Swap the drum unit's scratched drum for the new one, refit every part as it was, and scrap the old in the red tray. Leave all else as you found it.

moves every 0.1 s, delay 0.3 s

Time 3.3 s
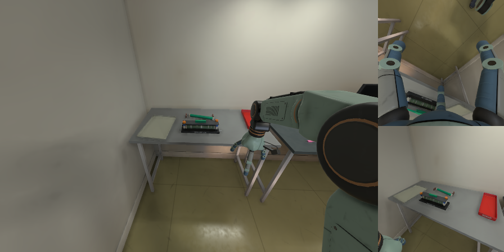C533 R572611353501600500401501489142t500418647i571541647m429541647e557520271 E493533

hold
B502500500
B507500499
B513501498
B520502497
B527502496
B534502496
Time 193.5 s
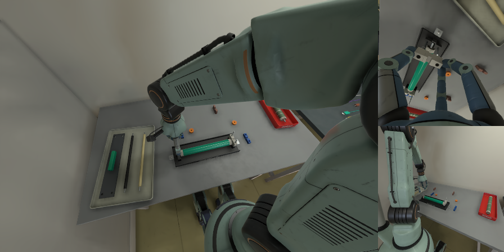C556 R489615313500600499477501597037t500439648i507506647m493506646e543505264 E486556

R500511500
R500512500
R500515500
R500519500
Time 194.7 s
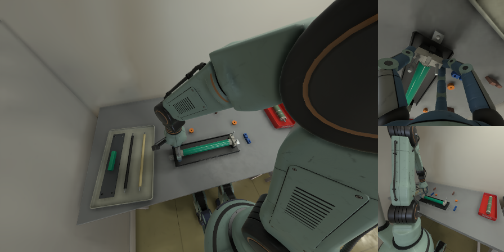C556 R489632313500600499479501598037t500438648i507505646m493506646e536508272 E486556

Rt500489498
Rt500489498
Rt500491498i503502500m497502500
Rt500497500i503501500m497501500
Ri504501500m496501500
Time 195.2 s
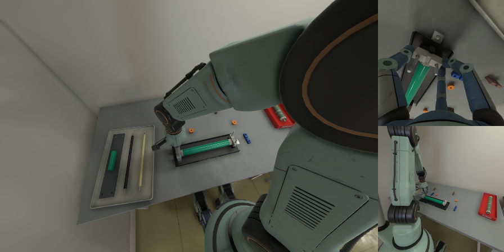C556 R489632313500600500479500598043t500432647i508506646m492506646e536508272 E486556

Rt500499501i504501500m496501500
Ri504501500m496501500
Rt500499500m496501499
Ri503502500m497502500
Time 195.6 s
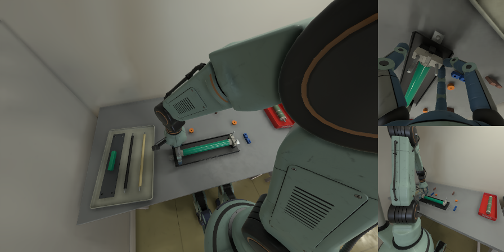C556 R489632313500600500479500598053t500425646i511508646m489508646e536508272 E486556

Ri504502500m496502500
Rm495503501
R500498500i504502500m495503501
R500490500i505503500m495503500
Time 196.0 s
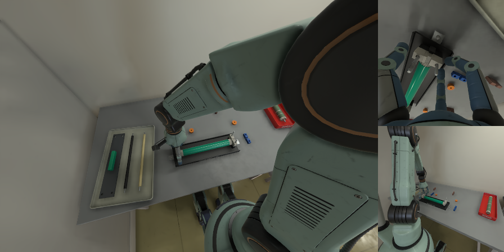C556 R489632313500600500479500598059t500424646i515509646m484509645e536508272 E486556

R500482500m497502500
R500478500m498501500
R500479500
R500487500
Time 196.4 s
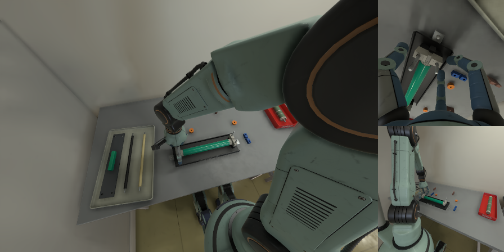C556 R489630313500600500479500598066t500424646i519511646m479512646e537508271 E486556

hold
hold
hold
R491499497500493500500t500523500i505503486m495503486
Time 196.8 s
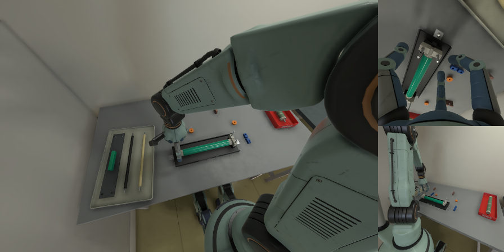C556 R489622313500600500479500598069t500424646i522513646m478513646e540506267 E486556

R482497494500486500500t500524500
R477498492500483500500t500521500i505503489
R476500491500482500500t500513499i497498496m504498496
R474500491500481501500t500512497m505497499
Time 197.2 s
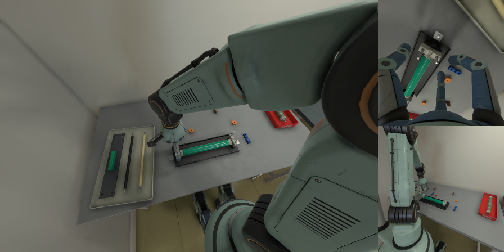C556 R486621312500600500472500596062t500435647i523513640m477513640e540506267 E486556

R474501491500482501500t500512494m504497500
R475502491500482500500t500510492m502498500
R475503491500481500500t500510490m501499500
R474503492500481501500t500514491
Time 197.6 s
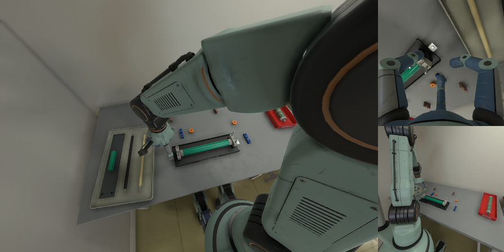C556 R475621309500600500447500585048t500456645i522513632m478513632e535507269 E486556

R475503492500482501500t500512494
R475504491500482500500t500499501i499499500m502499500
R475504491500481500500t500497501i495497498m505497498
R474505491500481501500t500503499i500500501m500500501
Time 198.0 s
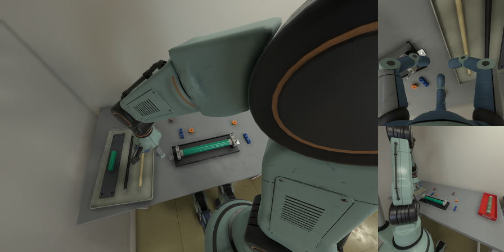C556 R464622305500600500425500567036t500471634i521512632m479512632e529510271 E486556

R474506491500481501500m499501501
R476507492500482500500m498502501
R476508492500482500500t500502500m499501500
R476509492500482501500
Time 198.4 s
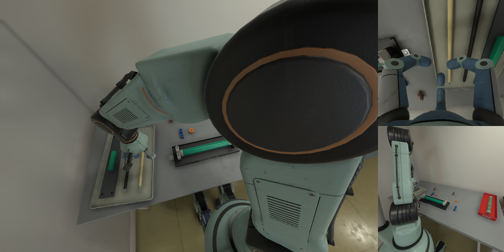C556 R453624301500600500410500543031t500473633i519511632m481510632e521513272 E486556

R477510492500482501500
R479513493500482500500
R481517493500482500500
R488519496500486501500
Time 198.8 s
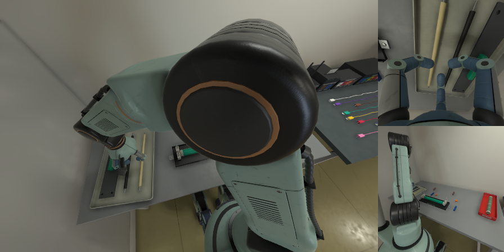C556 R442628298500600500401500516031t500476633i520512633m480512633e512517273 E486556

R494520498500489501500
R498513499500494500500
hold
hold
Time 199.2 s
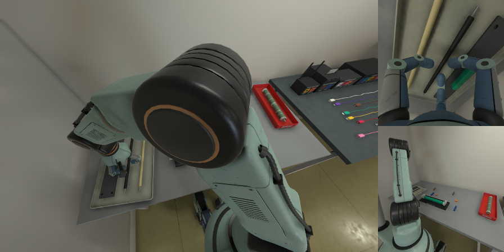C556 R436636296500600500400500492031t500476633i520512633m480512633e505523274 E486556

hold
R495503509
R489506517
R489509517
R493509511
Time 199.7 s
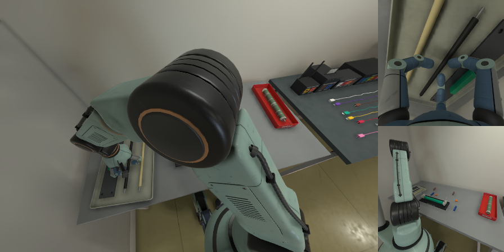C556 R435638295500600500401500488031t500476633i520512633m480512633e503524275 E486556

R496509505
R497509502
R498506500
R500502500
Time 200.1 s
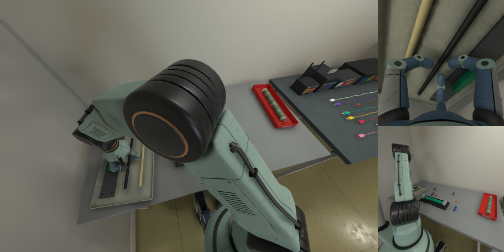C556 R431641302500600500401500488031t500476633i520512633m480512633e499529278 E486556

hold
hold
Rt500505500i495497500m504497500
hold
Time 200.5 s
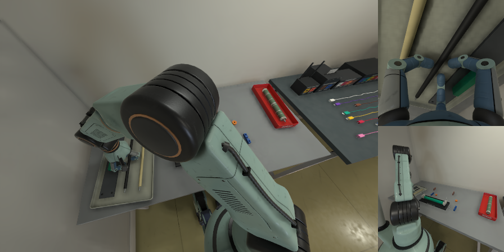C556 R430644302500600500401500489031t500476633i520512633m480512633e497530278 E486556

Rt500505500m504497500
Rt500504500i495497500m505498500
Rt500503500i495497500m505498500
Rt500498500i495497500m505498500
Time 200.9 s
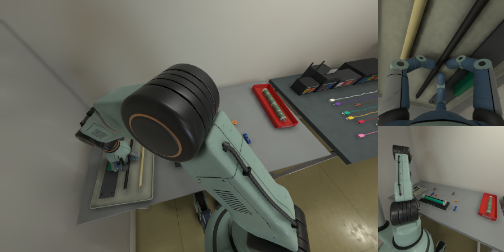C556 R431644302500600500401500489023t500481633i517509633m483510633e497530278 E486556

Ri495497500m504497500
Ri495497499m504497500
Ri495497499m504497500
Ri495497500m505497500
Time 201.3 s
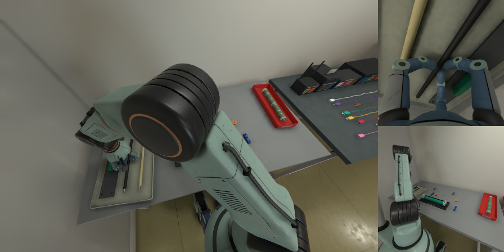C556 R431644302500600500401500489015t500482633i512507633m488507633e497530278 E486556

Ri495497500m505497500
Rt500502499i498499499m503498499
Rt500505498i497498496m503498496
Rt500507497i494497494m506497494
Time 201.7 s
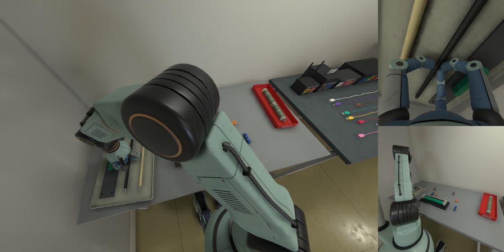C556 R431644302500600500401500489009t500480633i507504633m492504633e497530278 E486556

Rt500508496i491495492m509495492
hold
Rt500508496i490494492
Ri491494493
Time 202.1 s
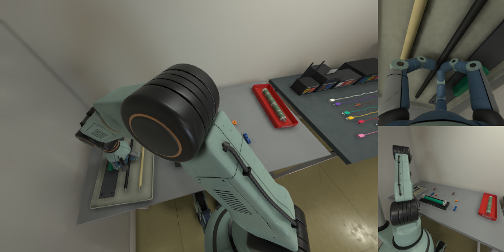C556 R431644302500600500401500489007t500481632i507504633m493504633e497530278 E486556

hold
R500499500
R500493500
R501486500500501501500
R506476501500506501500
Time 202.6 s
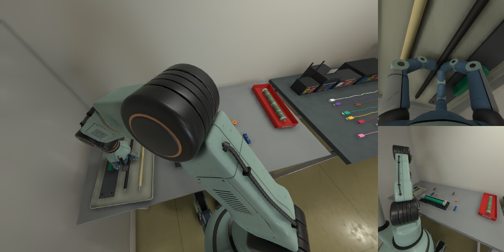C556 R431644302500600500401500489006t500482632i506504633m494505632e497530278 E486556

R514469502500511500500
R525467504500515499500
R534470505500517500500
R540474506500519500500
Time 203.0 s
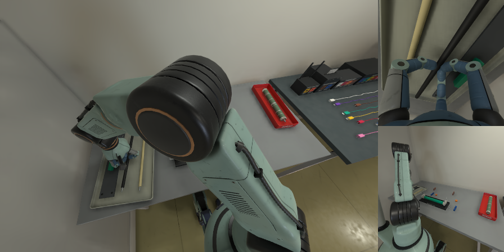C556 R432636302499600500400499495006t500482632i506504633m494505632e501527277 E486556

R542478506499519499500
R544480507499519499500
R544482507500518499500
R544483507500518499500
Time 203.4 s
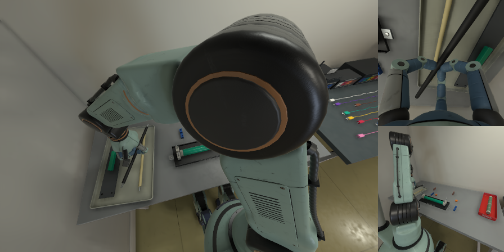C556 R447624304499600500402499521006t500482632i506504633m494505632e514517275 E486556

R544485508500518499500
R545487508500518499500
R546488507500519500500
R546490507500519500500
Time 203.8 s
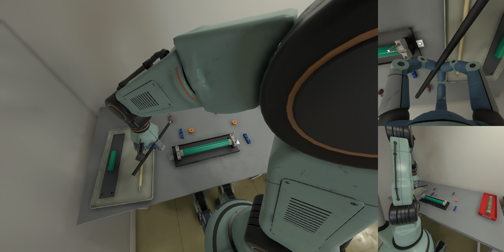C556 R467616307499600500412499547006t500482632i506504633m494505632e530509270 E486556

R546491508500518499500
R547493508500518499500
R547496508500519499500
R547499508500519499500
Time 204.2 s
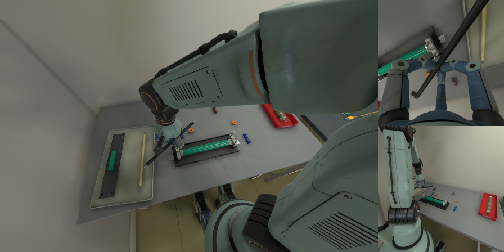C556 R487611310499600500429499570006t500482632i506504633m494505632e544504263 E486556

R546503508500518499500
R544510507500518499500
R539519507500518499500
R527529505500515499500
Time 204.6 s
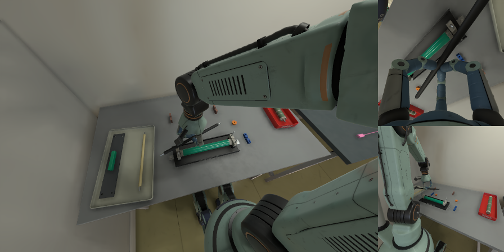C556 R508610313499600500451499587006t500482632i506504633m494505632e553502254 E486556

R514536503500511499500
R505535502500506499500
R501527501
R500515500
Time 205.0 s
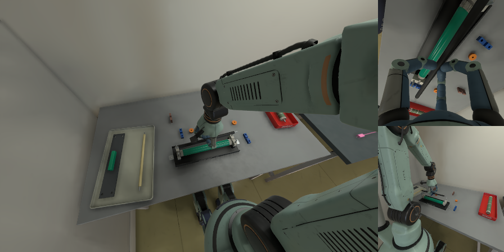C556 R522620315499600500474500597006t500482632i506504633m494505632e552502253 E486556

hold
hold
hold
R500501500
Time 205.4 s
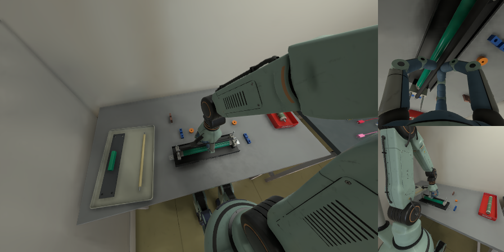C556 R523630316500600500477500597006t500482632i506504633m494505632e548503261 E486556

R500503500
R500504500
R500505500
R500506500
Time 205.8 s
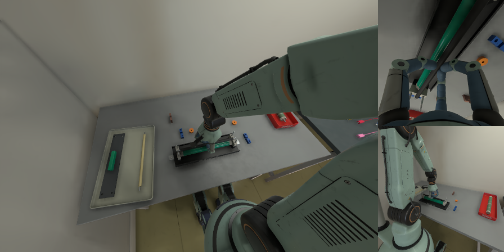C556 R523630316500600500477500597006t500482632i506504633m494505632e548504261 E486556

R500506500
hold
hold
R498497500
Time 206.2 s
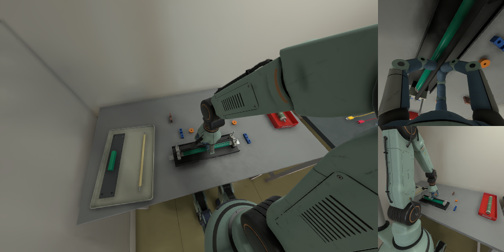C556 R523632316500600500477500597005t500483632i506504632m494505632e547504263 E486556

R497491500
R498492500
hold
R500499500
hold
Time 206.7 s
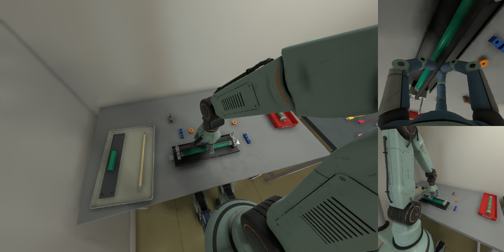C556 R522631316500600500477500597006t500483632i506504633m494505632e548504262 E486556

hold
R500501500
R500502500
R500504499
R500505499
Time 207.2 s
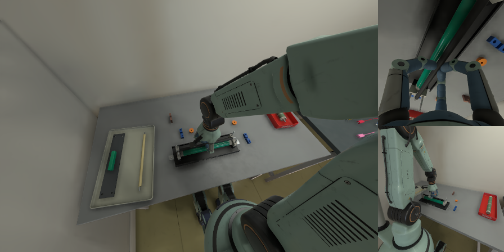C556 R522630316500600500477500597006t500483632i506504633m494505632e548504261 E486556

R500505500
R500505500
R500504500
hold
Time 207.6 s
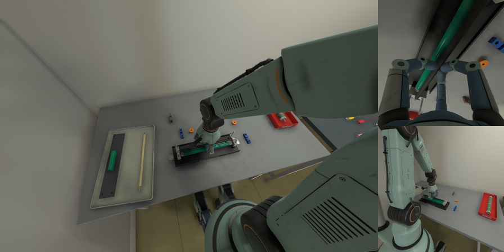C556 R522632315500600500477500597006t500483632i506504633m494505632e548504262 E486556

hold
R500499500
Rt500504498i497497495m503497496
Rt500498500i507503499m493503499
Rt500494501i514507500m486506500
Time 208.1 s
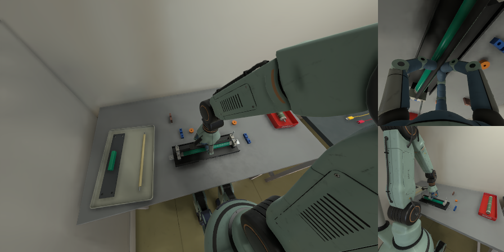C556 R522633315500600500477500597006t500483632i506504633m494505632e547504264 E486556

Rt500494501i514506501m486506501
Ri510505501
hold
hold
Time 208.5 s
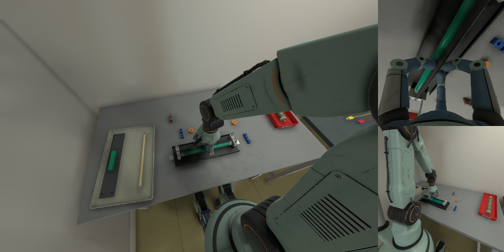C556 R522633315500600500477500597019t500479632i513508632m486508631e547504263 E486556

R500489500
R502478500
R510471502
R520470507
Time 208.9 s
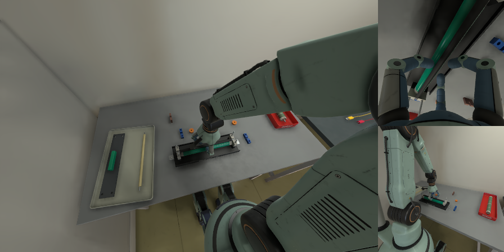C556 R522632315500600500477500597031t500476633i520512633m480511633e547504263 E486556

R531474513
R541482517
R547490520
R547497519
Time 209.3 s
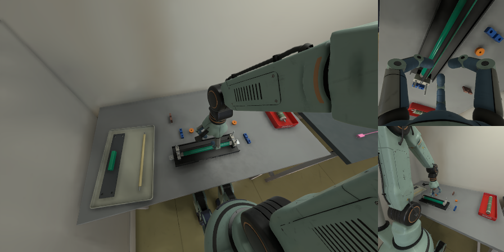C556 R528620317500600500477499597032t500476633i521512633m480512633e551502254 E486556

R548502520
R548507520
R547514520
R545519519500501499500
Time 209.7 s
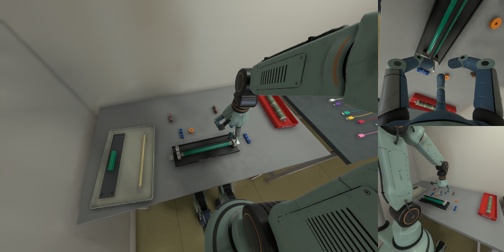C556 R549616325499600500477500597032t500476633i521512633m480512633e550502253 E486556

R541527517
R534532514
R522531509
R511526505
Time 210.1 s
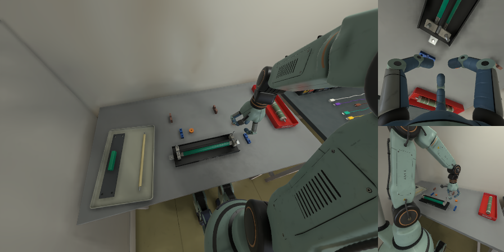C556 R569622333499600500478500597032t500476633i521512633m479512633e551505266 E486556

R503515501
hold
hold
hold
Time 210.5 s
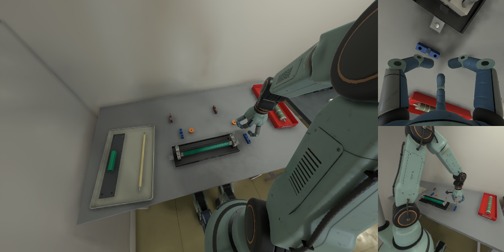C556 R577634337499600499478500597032t500476633i521512633m479512633e555509279 E486556

R500501500t500491506i491495503m509495503
Rt500467511
Rt500467510i491495503m509495503
Rt500470506i491495502m510495502
Rt500484502i490495501m510495501
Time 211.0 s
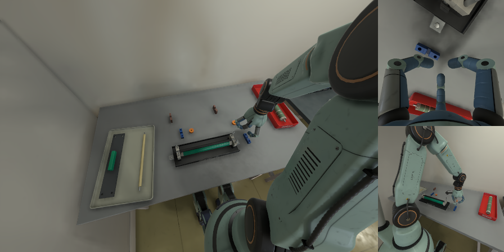C556 R577634336500600500478500597031t500475634i520511633m480511633e556509279 E486556

Ri490495501m510495501
Ri491495501m509495501
Rt500498501i494497502m505497502
Rt500496501i497499503m503499503
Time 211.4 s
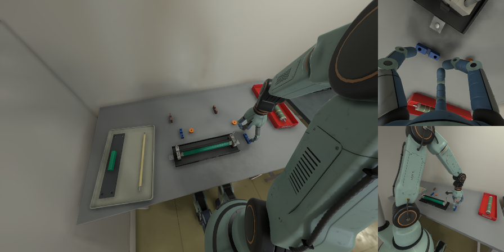C556 R577635336500600500478500597038t500438645i508505637m492505637e556510279 E486556

Rt500495501i499501504m501501504
hold
Rt500498500
R500501500t500497500
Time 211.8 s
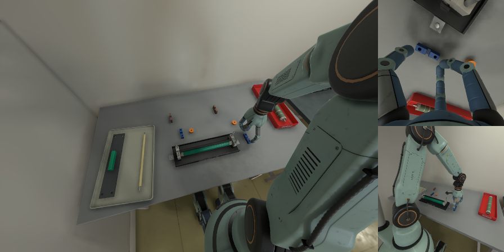C556 R577635336500600500478500597037t500433646i506502643m494502643e556510279 E486556

R500509500
R501516500500501500500t500497500
R501515498t500497500
R501510496t500498500
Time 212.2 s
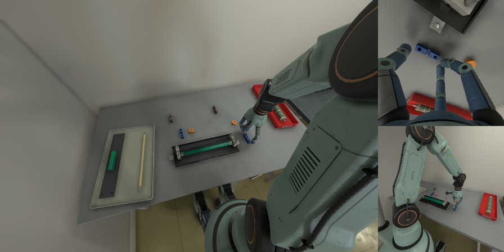C556 R577635337500600500478500597042t500428647i507503646m493503646e556510280 E486556

R501505497
hold
R500500500
hold
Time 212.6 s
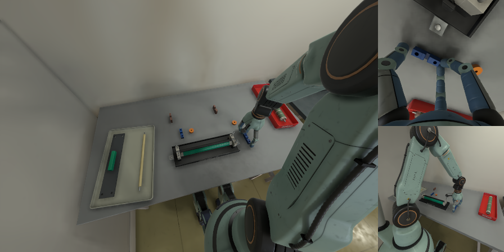C556 R577641335500600500479500598044t500425647i507503646m493503646e557511283 E486556

Rt500508501
Rt500510502
Rt500510501
Rt500508501
Rt500509501
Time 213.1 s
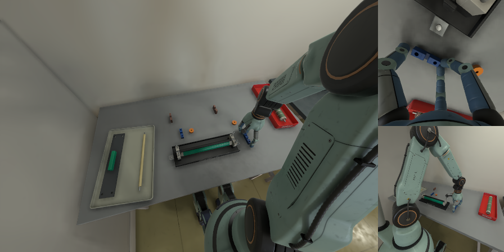C556 R578641335500600500479500598042t500428647i507503646m493503646e557511283 E486556

Rt500511501
Rt500513501m502498498
Rt500513501i496496498m503497498
Rt500513500i495494496m503495497
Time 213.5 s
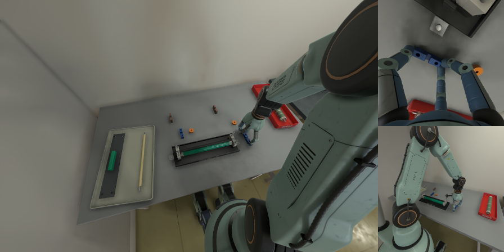C556 R577641335500600500479500598038t500436648i507505646m493504647e557511283 E486556

Ri496492496m504492496
Ri496491496m504491496
Rt500513500i498493498
hold
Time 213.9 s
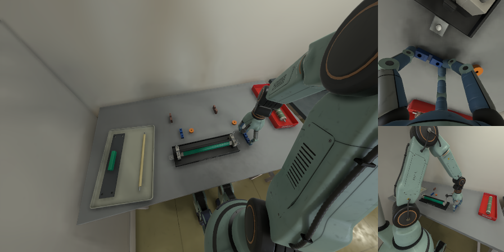C556 R578641335500600500479500598037t500439648i506507647m493506647e557511283 E486556

R500499500
R500494500
R499487500
R494476498
R487467495500499500500
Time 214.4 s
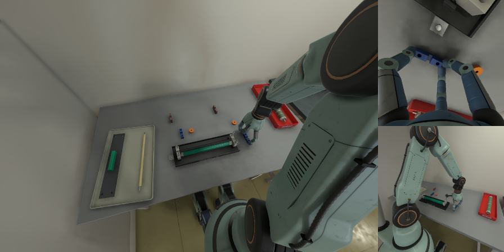C556 R577640335500600500479500598037t500439648i507506647m493506646e557511283 E486556

R477462493
R469463490
R465467489
R465474489
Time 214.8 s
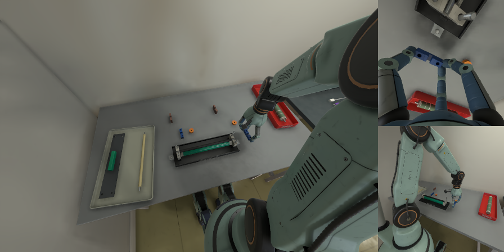C556 R573629334500600500478500598037t500439648i507506647m493506646e554508275 E486556

R471486491499499500500
R480497494
R490502497
R497501499500500501500
